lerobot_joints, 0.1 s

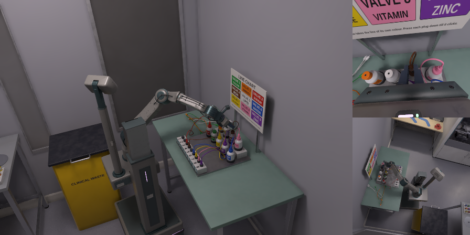R joints 92 44 -59 78 80 57 -71, -286 -630 194, -7 -70 -71, -99 11 -1, 12. Torso joints 427. Base. Camera -1606 340 1295, 78 -33 -53, -44 -89 -9
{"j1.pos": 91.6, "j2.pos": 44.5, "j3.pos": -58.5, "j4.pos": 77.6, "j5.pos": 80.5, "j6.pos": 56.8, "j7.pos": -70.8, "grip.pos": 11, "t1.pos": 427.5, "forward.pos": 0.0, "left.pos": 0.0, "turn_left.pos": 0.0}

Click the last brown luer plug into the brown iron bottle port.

{"j1.pos": 91.1, "j2.pos": 44.9, "j3.pos": -59.5, "j4.pos": 78.7, "j5.pos": 81.9, "j6.pos": 57.1, "j7.pos": -72.1, "grip.pos": 0, "t1.pos": 426.5, "forward.pos": 0.0, "left.pos": 0.0, "turn_left.pos": 0.0}
